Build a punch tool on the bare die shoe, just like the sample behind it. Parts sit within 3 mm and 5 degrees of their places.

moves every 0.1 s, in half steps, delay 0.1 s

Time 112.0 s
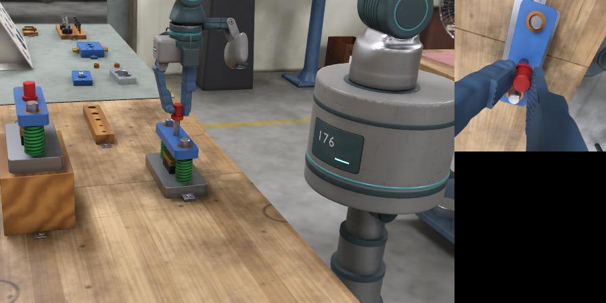C522 R485604549500600500594500535019e541465569

R502508500
R502508500
R502508500
R502508498
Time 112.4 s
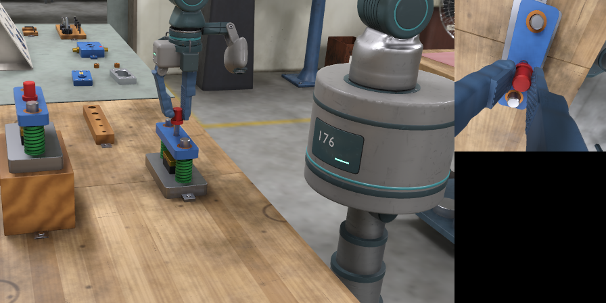C522 R485606549500600500594500535019e539467568

R502508498
R502508500
R502508500
R504508501
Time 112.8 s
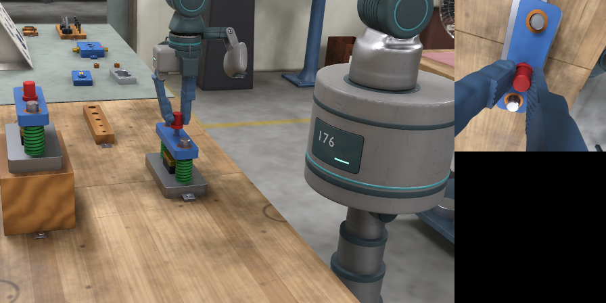C522 R485608549500600500594500535019e538468568

R504508501
R504508501
R502508498
R502508498
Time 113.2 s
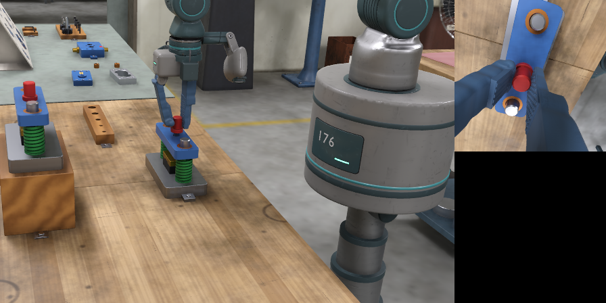C522 R485611549500600500594500535019e537469567

R502508500
R502504500
hold
hold
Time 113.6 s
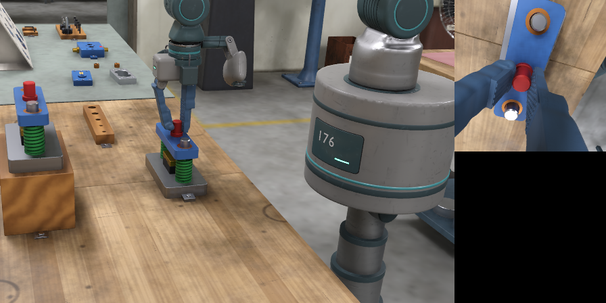C522 R485613549500600500594500535019e535470567

R504502501500500500514
hold
hold
hold
hold
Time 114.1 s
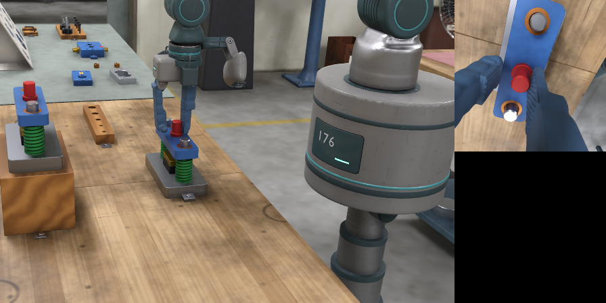C522 R486613549500600500594500535033e535470567

hold
R504494501
R506492501
R506482501500500500526
R504468501
R502448500
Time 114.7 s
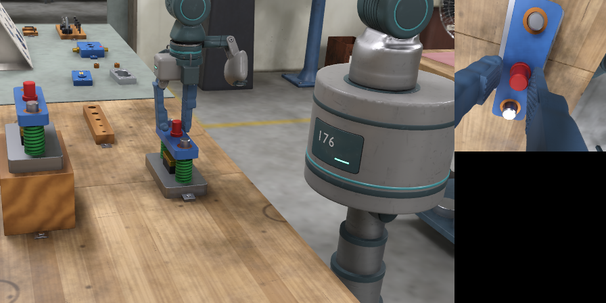C522 R486612549500600500594500535033e536469567

R504426501
R505408503
R512400511
R520406522
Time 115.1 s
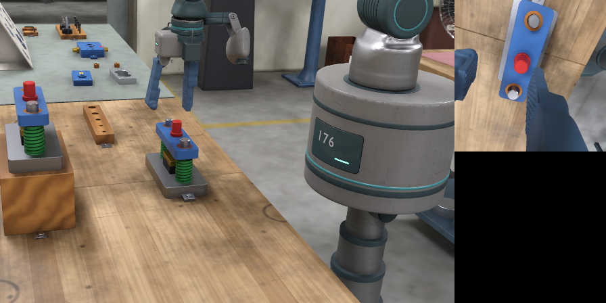C522 R486598550500600500594500535059e545463571

R530418535
R536438544
R540460547
R535478542
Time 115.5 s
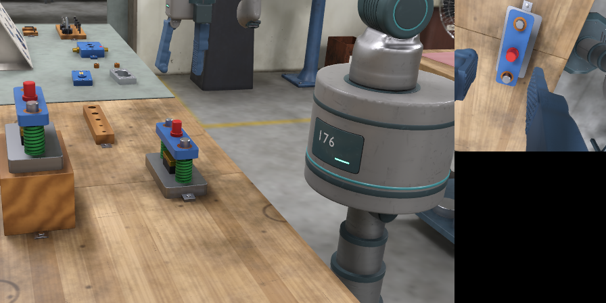C522 R492582556500600499594501535059e558454577

R526490532
R517496518
R509496508
hold
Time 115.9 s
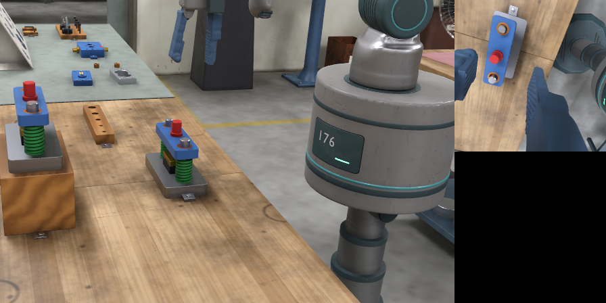C522 R497580562500600499594500535059e564452580

R504498501
hold
hold
hold
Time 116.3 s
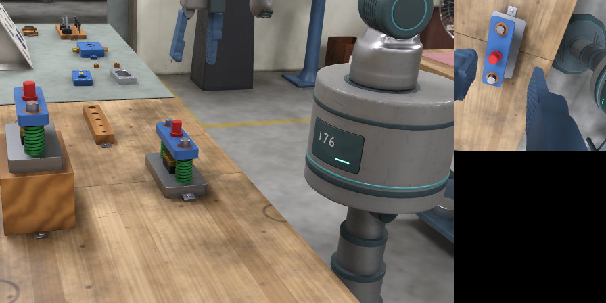C522 R497579563500600500594500535059e565452581

hold
hold
hold
hold
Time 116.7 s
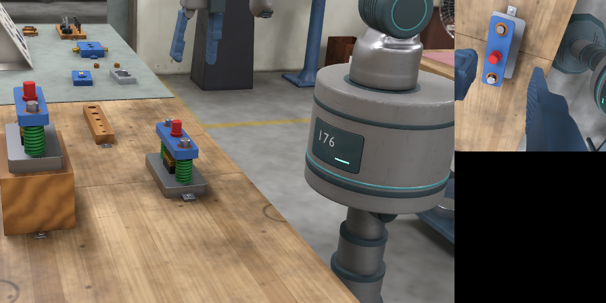C522 R497580563500600500594500535059e565452581

done
